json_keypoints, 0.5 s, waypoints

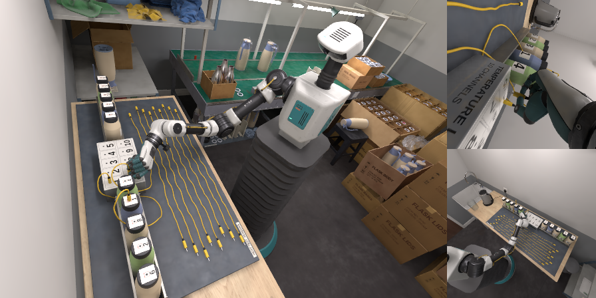R 712 -311 141, 88 -25 -41, 28 96 0, 0, tips 19 36 106, 19 57 108, 7 45 62, -10 43 56, -22 42 51. Base. Camera 957 233 870, -62 -39 -68, -68 70 21
{"arm": {"points": [606.7, -280.9, 190.0, 709.2, -320.7, 140.8, 714.7, -301.3, 140.9], "thumb": [19.4, 35.6, 106.0], "index": [19.4, 56.6, 107.5], "middle": [6.7, 45.0, 62.4], "ring": [-9.8, 43.3, 55.7], "little": [-21.7, 41.5, 51.1]}, "base": [0.0, 0.0, 0.000]}

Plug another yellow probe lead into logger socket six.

{"arm": {"points": [606.3, -280.8, 172.7, 708.9, -320.5, 123.6, 714.4, -301.2, 123.7], "thumb": [20.0, 40.7, 103.8], "index": [20.1, 51.5, 104.5], "middle": [6.7, 45.0, 62.3], "ring": [-10.0, 42.8, 55.6], "little": [-20.9, 40.7, 51.8]}, "base": [0.0, -0.1, 0.000]}
